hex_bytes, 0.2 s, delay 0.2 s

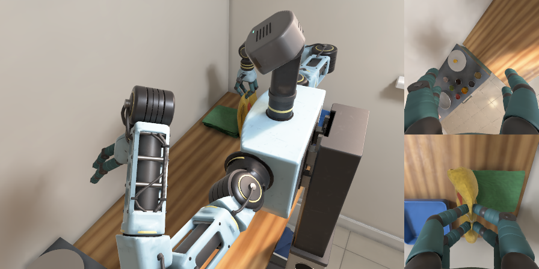R 171 781 1243, 0 100 0, -86 0 51, 1, tips 17 -10 128, 19 7 127, -19 8 128, -19 -8 128. L -185 496 477, -39 91 16, 92 37 16, 112, tips 19 66 131, 19 -66 131, -19 -66 131, -19 67 131. Base. Camera 987, -3 63 77, 100 4 0

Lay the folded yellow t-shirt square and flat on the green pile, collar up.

7FE88588B800800800FFF8008008008008008008008008008008008008027FD802800800800000800800800800800800800800800800800800800800800
